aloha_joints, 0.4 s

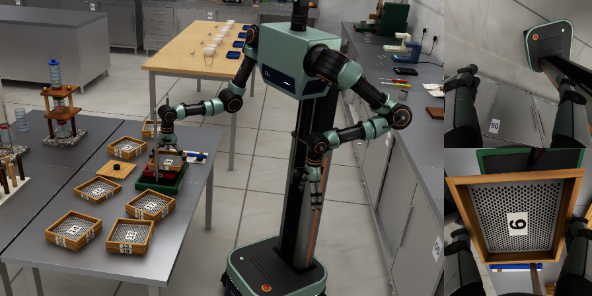R joints 13 10 78 9 -91 36, 483 -308 112, -1 0 -100, 79 -61 -1, 126, tips 0 -83 140, 12 82 141, -12 82 142. L joints -59 23 137 12 -77 92, 124 281 162, 0 0 -100, -27 -96 0, 126, tips 0 75 145, 12 -74 147, -12 -74 147. Torso joints 846. Base. Camera 1144 1346 1085, -44 -77 -45, -88 48 4
[-1.025, 0.409, 2.400, 0.212, -1.342, 1.601, 1.00, 0.000, 0.075, 0.145, 0.012, -0.074, 0.147, -0.012, -0.074, 0.147, 0.223, 0.169, 1.356, 0.165, -1.591, 0.624, 1.00, 0.000, -0.083, 0.140, 0.012, 0.082, 0.141, -0.012, 0.082, 0.142, 0.846, 0.000, 0.000, 0.000]

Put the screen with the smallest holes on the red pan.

[-1.026, 0.410, 2.400, 0.212, -1.342, 1.602, 1.00, 0.000, 0.075, 0.145, 0.012, -0.074, 0.147, -0.012, -0.074, 0.147, 0.299, 0.198, 1.245, 0.191, -1.551, 0.596, 1.00, 0.000, -0.052, 0.150, 0.012, 0.059, 0.149, -0.012, 0.054, 0.151, 0.846, 0.000, 0.000, 0.000]
